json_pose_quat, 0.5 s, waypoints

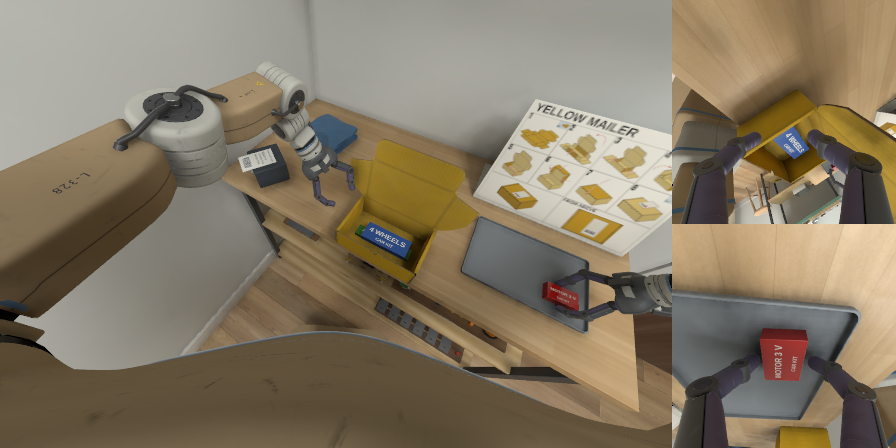R 288 -557 22, 15 35 -93, -91 41 0, 55, tips 0 -36 146, 0 36 147. L 493 23 119, -9 -49 -87, 58 -73 35, 53, tips 0 35 146, 0 -34 147. Base. Head 5 57. Camera 88 2 601, 53 5 -84, 8 -100 0
{"right": {"position": [0.288, -0.557, 0.022], "rotation": [0.162, -0.535, 0.823, 0.105], "gripper": 0.055, "thumb": [0.000, -0.036, 0.146], "index": [0.000, 0.036, 0.147]}, "left": {"position": [0.493, 0.023, 0.119], "rotation": [0.229, 0.923, 0.287, -0.119], "gripper": 0.053, "thumb": [0.000, 0.035, 0.146], "index": [0.000, -0.034, 0.147]}, "base": [0.000, 0.000, 0.000], "head": [0.085, 1.001]}

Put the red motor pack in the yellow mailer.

{"right": {"position": [0.288, -0.557, 0.021], "rotation": [0.162, -0.534, 0.823, 0.103], "gripper": 0.038, "thumb": [0.000, -0.026, 0.146], "index": [0.000, 0.027, 0.147]}, "left": {"position": [0.493, 0.023, 0.118], "rotation": [0.230, 0.921, 0.292, -0.117], "index": [0.000, -0.034, 0.146]}}
